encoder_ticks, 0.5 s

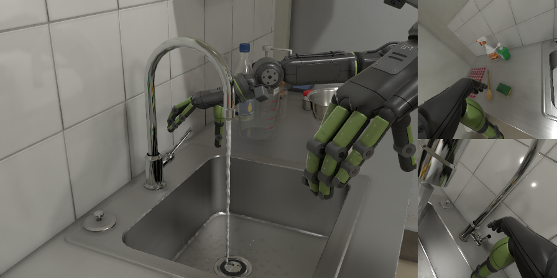R joints 80 104 -84 86 94 -28 -2, 421 -680 286, 35 -11 -93, 89 -27 37, 96, tips 15 -12 123, 21 106 124, 4 107 125, -12 108 121, -28 104 102. L joints 126 7 -84 92 89 -96 85, 419 -71 479, 0 0 -100, -100 0 0, 96, tips 15 12 123, 21 -106 124, 4 -106 125, -13 -107 122, -28 -104 102. Torso joints 419. Camera 712 294 697, -29 -88 -38, -95 32 -1
2962,3233,1089,3028,3112,1730,2029,96,15,-12,123,21,106,124,4,107,125,-12,108,121,-28,104,102,3477,2122,1094,3092,3059,956,3017,96,15,12,123,21,-106,124,4,-106,125,-13,-107,122,-28,-104,102,419

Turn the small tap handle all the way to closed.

2965,3216,1089,3001,3128,1727,2008,96,15,-12,123,21,106,124,4,107,125,-13,107,121,-28,104,102,3477,2120,1094,3088,3058,956,3016,96,15,12,123,21,-106,124,4,-106,125,-13,-107,122,-28,-104,102,419
